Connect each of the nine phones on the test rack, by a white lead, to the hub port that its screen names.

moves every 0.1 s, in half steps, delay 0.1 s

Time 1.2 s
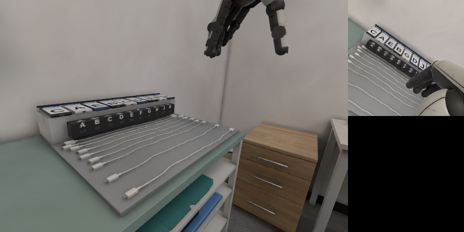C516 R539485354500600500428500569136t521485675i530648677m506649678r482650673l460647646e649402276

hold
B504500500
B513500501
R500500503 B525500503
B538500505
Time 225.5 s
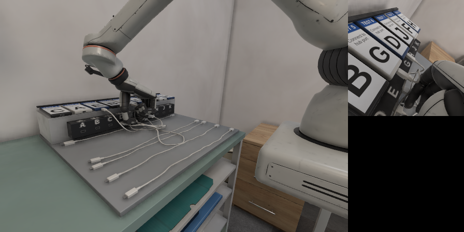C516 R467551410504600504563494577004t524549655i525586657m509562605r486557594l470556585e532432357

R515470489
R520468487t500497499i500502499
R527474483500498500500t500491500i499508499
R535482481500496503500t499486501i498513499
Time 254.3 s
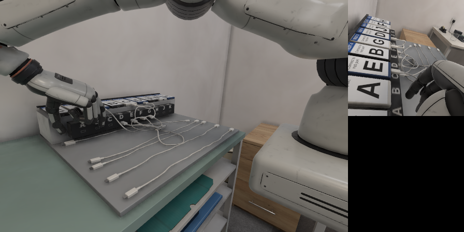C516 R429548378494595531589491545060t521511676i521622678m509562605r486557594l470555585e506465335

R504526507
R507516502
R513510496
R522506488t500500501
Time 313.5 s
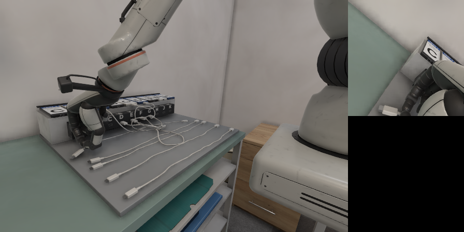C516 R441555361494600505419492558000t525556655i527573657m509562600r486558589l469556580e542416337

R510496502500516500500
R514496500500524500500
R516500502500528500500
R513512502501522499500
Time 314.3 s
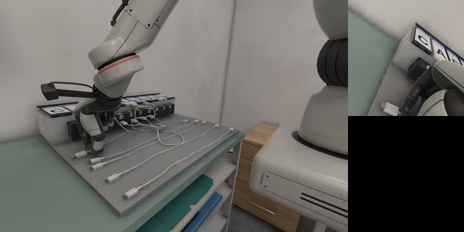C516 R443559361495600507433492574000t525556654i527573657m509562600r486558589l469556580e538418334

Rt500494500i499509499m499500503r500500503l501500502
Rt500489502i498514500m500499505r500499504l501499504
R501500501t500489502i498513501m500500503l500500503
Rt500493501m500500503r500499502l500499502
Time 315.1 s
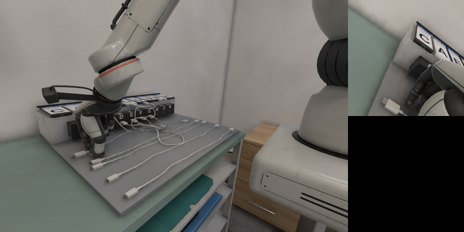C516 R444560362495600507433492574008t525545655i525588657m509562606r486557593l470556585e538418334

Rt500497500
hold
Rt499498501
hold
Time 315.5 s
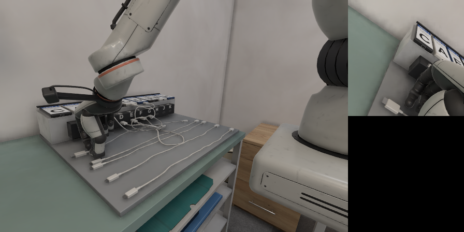C516 R444560362495600507433492574010t525544654i525588657m509562606r486557593l470556585e538418334

hold
hold
R503498500t500499501
R503492500t500500501
R503486500t500503501i500497500
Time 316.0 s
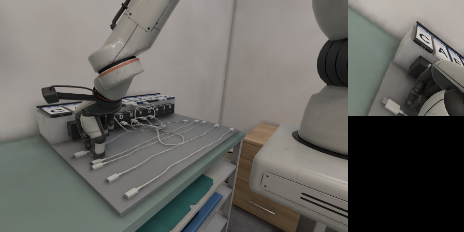C516 R444560361495600507433492574010t524543654i525588657m509562606r486557593l470556585e538418334

R507474504t500503499i500498499
R512466510t501507497i501493497m500500497r500500498l501500498
R516462515t500504500i500498500m500501500r499500500l501500500
R516468515t501504499i501495499m500500499r500500499l500500499
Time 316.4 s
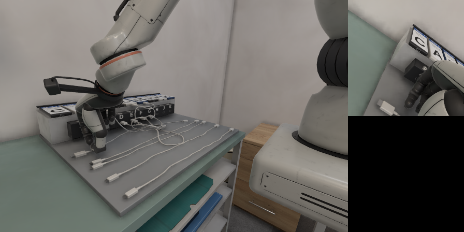C516 R445554363495600507433491574004t525548654i526584655m509562604r486557593l470556584e544415335

R510480507t500498501i500501501m500500502r500500501l500500501
R504492502t500500499i500498499m500500501
Rt499499501i499502501r500500501
hold
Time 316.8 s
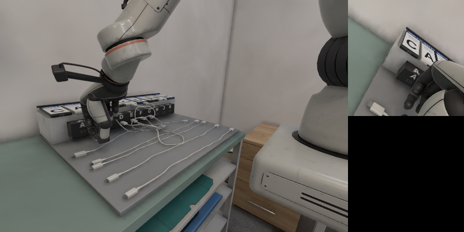C516 R447551364495600507433492574003t525549654i525583656m509562605r486557593l470556585e546413335

R500500500
R496510493503498503500
R492520486504496504500
R489530483505496506500
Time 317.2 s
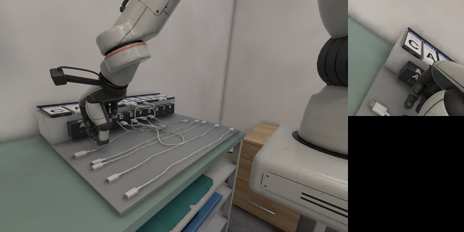C516 R445553363494599508432490573004t524549655i525585657m509562605r486557594l470556585e543415334

R488536481507494507500
R492534486
R497526494
R501518501500500503500
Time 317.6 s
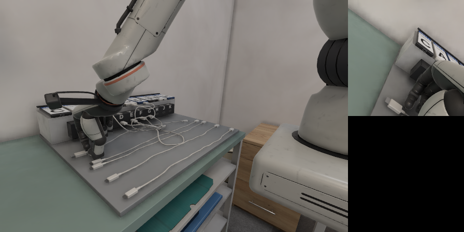C516 R443560360491599511431486570003t524549654i525585657m509562605r486557594l470556585e538419333

R503518503
Rt501499502
Rt501500503i500497500
Rt501502503i501495500
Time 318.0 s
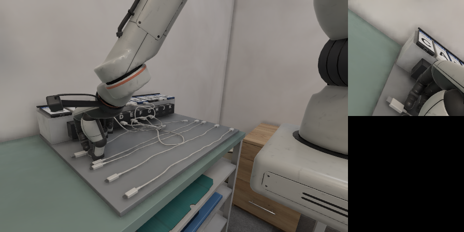C516 R443560360490599511431485570002t523550652i525585657m509562605r486557594l470556585e537419333

hold
Ri501494500
Rt501502502i500495500
Ri500495500
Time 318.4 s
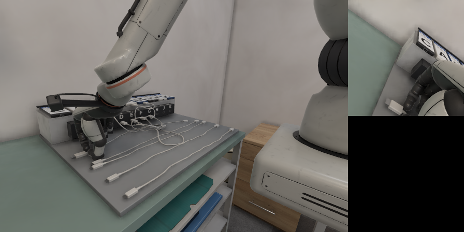C516 R443560360489599511431485570000t523550653i526580657m509562605r486557594l470556585e538419333

Rt501498502i500494500
hold
Rt502505499i502493496m500500499r500500499l500500499
Rt503514495i503487492m500500495r500500496l501500496
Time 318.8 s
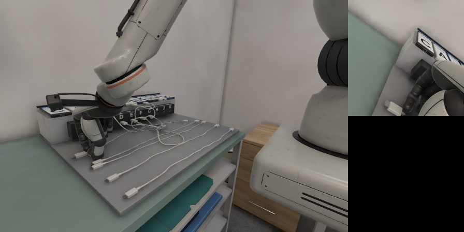C516 R443560360489599511431485571000t523549653i526577657m509562605r486557593l470556585e538419333

Rt504520492i504482488
Rt503516495i502487493m500500495r500500496l501501496
Rm500500496r500500496l501501496
Rm500500496r500500496
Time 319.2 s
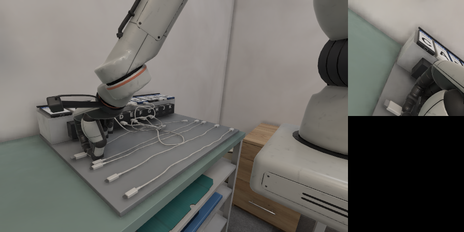C516 R443560360490599511430485570000t524554651i528572654m509562599r486557588l470556579e537419333

Rt503516494i503486492m500500496r500501496l500501497
Rt503517494m500500496r499501496l500501497
R501512504m500500496r499501496l500501497
R501504504m500500496r499501496l500501497
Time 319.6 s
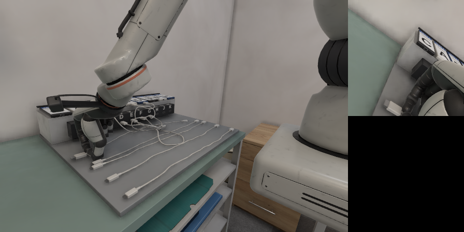C516 R443560359490599511430485570000t524554652i527572655m509562594r486558583l470558575e538419333

R501494504t503517493i503485491m500501496l500501497
R501484504t503517492r500502498l500501498
R503472503t503516493i503485491m500502498r500502498
R506464500t502512495i502488493m500502498l500501498
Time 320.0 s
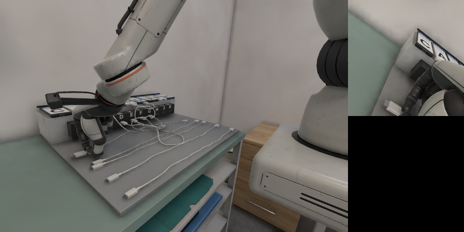C516 R443558360490599511431485570000t524555653i527573656m509563590r486559580l469559573e539418333

R507464496t502508497i501492496m500501498r500502498
R506476497
Rl501500500
Ri501491495m500500501r499501500
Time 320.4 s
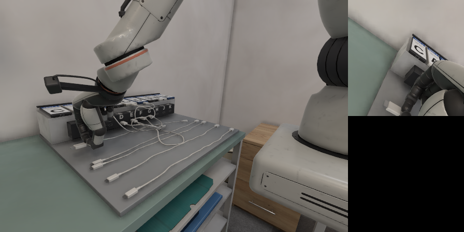C516 R444552360490599511431485570000t523556654i527573657m509564588r486561578l469560571e543415332

hold
Rl500500501
hold
R504496499500502500500
R506494497500506500500
R510490496500512500500
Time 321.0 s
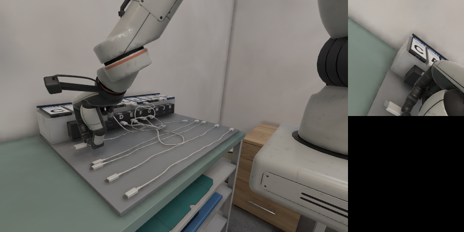C516 R444552359490599511431485571000t523555654i527573657m509564589r485562579l468560572e543415332

R516486493500520500500t502510496i502490494
R520482489501526499500
R524480488501532499500t503511495i503488493
R527478488501536499500t503513493i503486491
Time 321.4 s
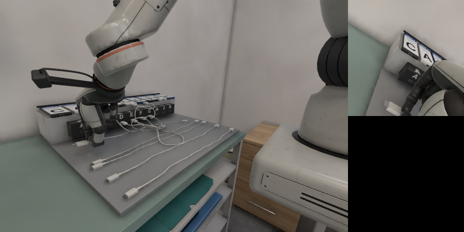C516 R447549358492599513444485581000t523556654i527573657m509564589r485562579l468560572e545414329

R527478488501536499500t503515492i503485490
R527480491500536497500t504517491i504483489
R528482495500536497500t504519490i504481487
R531486501500536497500
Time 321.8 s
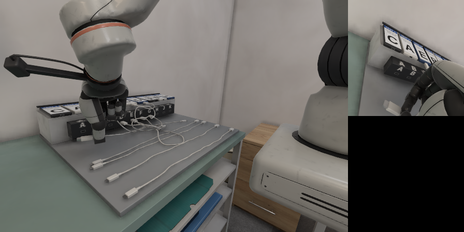C516 R453545356496599515468484594000t523556654i527572657m509564589r485562579l468560572e544414326

R534488504501536499500
R532490508501536499500
R527490511500536497500
R521496516500536497500
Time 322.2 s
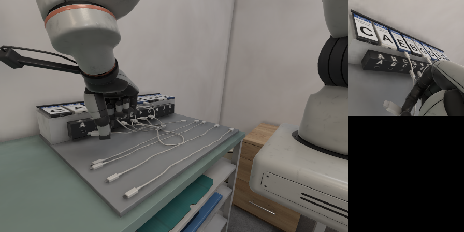C516 R460543356500599516494484599000t523556654i527572657m509564589r485562579l468560572e543416325

R512502522500536497500
R502508526500536497500
R495510530501536499500
R490512531501536499500
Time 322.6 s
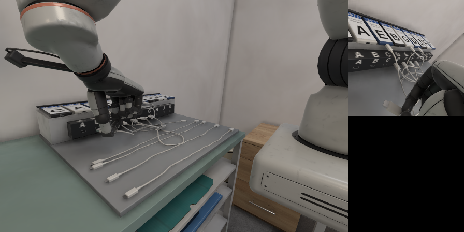C516 R462543361506599515521484596000t523556654i527572657m509564589r485562579l468560572e535421327

R489514529501536499500
R486514529501534499500
R485514528500534500500
R482514528500534500500
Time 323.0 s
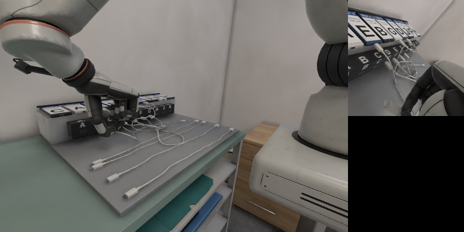C516 R459546367510599514546483587000t523556654i527572657m509564589r485562579l468560572e525430331

R481514526500534500500
R479514528500530500500
R479512528500524500500
R479510528500516500500
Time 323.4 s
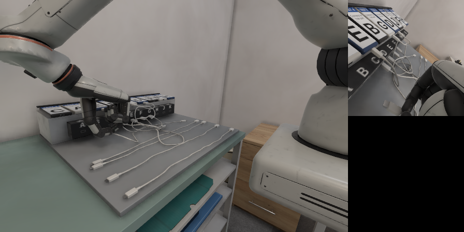C516 R455550373514598511566483573000t523556654i527572657m509564589r485562579l468560572e516442336

R479508525500508500500
R484506518
R490502512500500503500
R496500507t504518491i504483489
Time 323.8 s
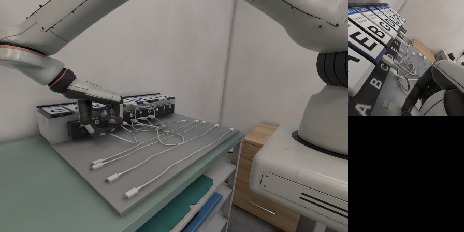C516 R450552377515598510570482569000t523556654i527572657m509564589r485562579l468560572e513448338

Rt503513493i503487491m500500499l501500499
Rt502509496i502491495r500501499
Ri502491494r500500499l501500500
hold
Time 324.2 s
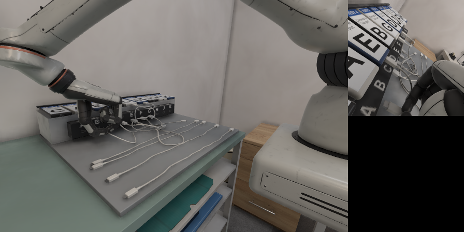C516 R450552378514599510570483569000t523556655i527572657m509564588r485562579l468560571e513448338

Rm500500501
R500498506
R495498510r500500501
R493498510
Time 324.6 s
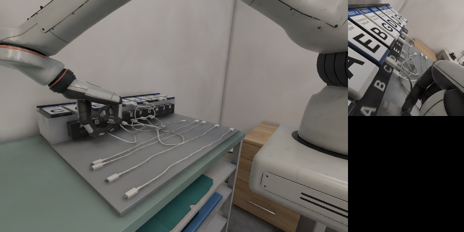C516 R449552379514599510570483569000t523556655i527572657m510564589r486561579l468560571e513449339

R491496508
R496498507t503510495i502490494
R496498507
R494498505
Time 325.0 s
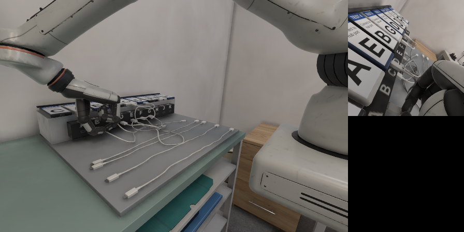C516 R447552381514599509570483569000t523556655i527572657m510564589r486561580l469560572e512451339

R496496504499502501500
R494496505499504501500t503511495i502489493
R493498510t503513493i503487491
R491498511t503515492i503485490
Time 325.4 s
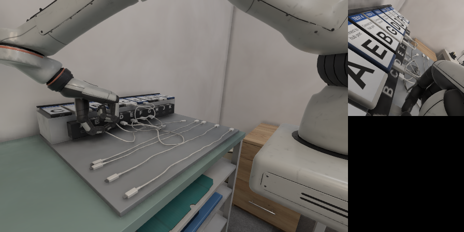C516 R446552381514599508572484568000t523556655i527572657m510564589r486561580l469560572e511453340

R488496514500500500500
R487496515t503512494i503487492m500499501l501499501
R487496515i502488492m500499503r500499502l501499502
Rt503511494m500499504r500499503l501499503
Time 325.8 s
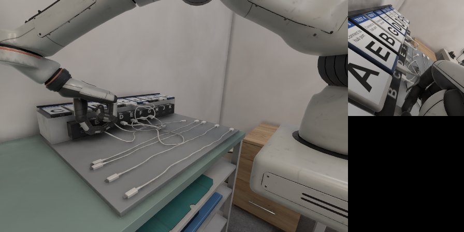C516 R445552382515599508572484567000t523556655i527573657m510564589r486561580l469559572e510455341

Rt503508496i502491494m500499504r500498503l501499503
Rt502505497i500493496m500499504r500499503l501499503
hold
Rt502507496i501491495m499500503r500499502l501499502
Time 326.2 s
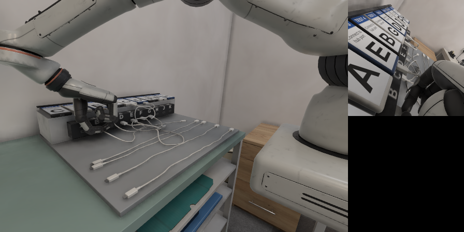C516 R445552382514599508572484567000t523556655i527573657m510562594r486559583l469558575e510455341

hold
R498496507
R501496504t503508496i502490494m500500501
R501496504t503504497i501495496m500500503r500500502l500500502
Rt502498499i500504498m500501505r500498504l501498503
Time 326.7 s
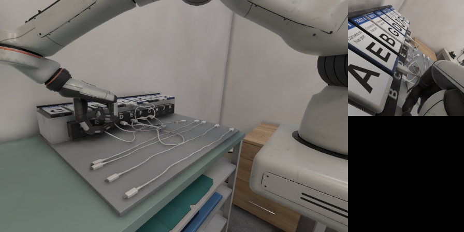C516 R445552382514599509572484567000t522556655i527573657m509562596r486559585l470557577e510454341

Rt502493500i499510499m500501506r500497505l501497504
Rt502492501i499511500m500502505r500498505l501498504
Rt502493501i498510501m500500503r500500503
Rt502495500i499507500m500500502r500501502
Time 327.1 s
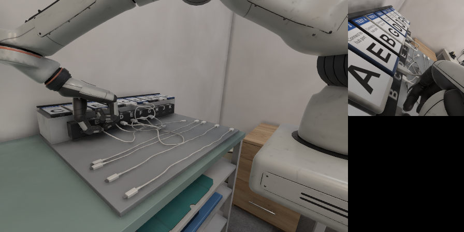C516 R444552382514599509572484567000t523551654i526582656m509563602r486556591l470554582e510454341

Rt503496500i499504500m500499502r500501502l500501501
Ri500499500l500501501
Rt500501500l500501501
R504498499t499502500i500497500
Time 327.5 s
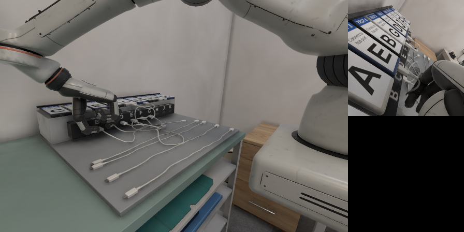C516 R444552383514599508572484568007t525546655i525587657m509562605r486557594l470555584e510455341

R504496499t499503500
R504492499
R506484497i500499500
R509476495
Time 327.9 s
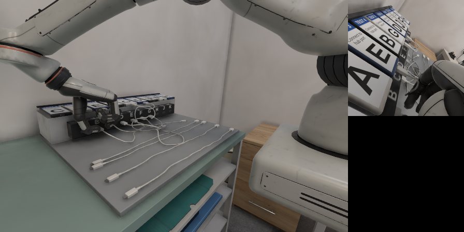C516 R445550382515599508572484568004t525549655i525585657m509562605r486557594l470555584e511453341

R515468489
R520466487
R523476487500506500500
R525486485500512500500
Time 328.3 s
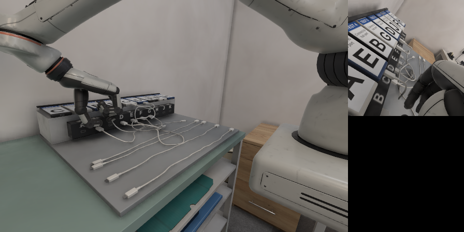C516 R448544380514599508573484566003t525549655i525585657m509562605r486557594l470555584e514447340

R536488480500522500500
R550482475500530500500
R556480478500534500500
R560482485499536499500
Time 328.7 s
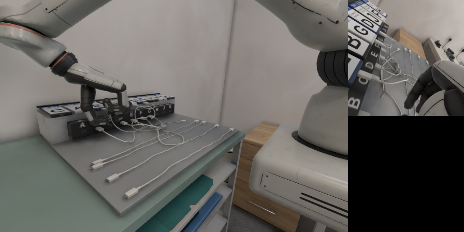C516 R457541374514599506585485550003t525549655i525585657m509562605r486557594l470555584e517441340

R559484505499538499500
R557486526499538499500
R560490540499538499500
R561492547499538499500
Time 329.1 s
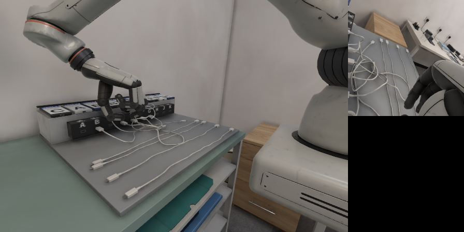C516 R470539378515599501596485525003t524549655i525585657m509562605r486557594l470555584e521436346

R559492549500538500500
R558490550500538500500
R559490549499538499500
R559492549499536499500
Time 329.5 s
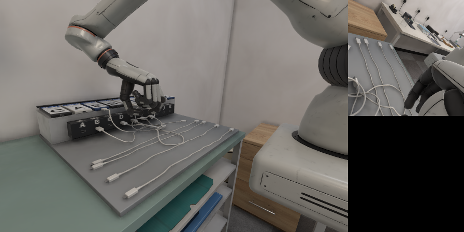C516 R482537388514599497599486496003t524549655i525585657m509562605r486557594l470555584e527432355

R556494549501536499500
R553494551501536499500
R545500557501536499500
R536508562500536500500
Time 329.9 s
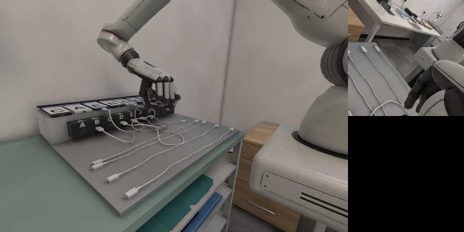C516 R493537400513599494594486469003t524549655i525585657m509562605r486557594l470555584e532431365

R529514566500536500500
R526516566503536500500
R525516567503536500500
R525516567501536501500
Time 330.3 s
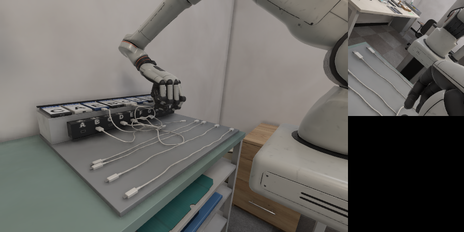C516 R499540414511599491582486444003t524549655i525585657m509562605r486557594l470555584e535437376

R526516569501536501500
R526518569501536501500
R525518567501536501500
R522518564503536500500
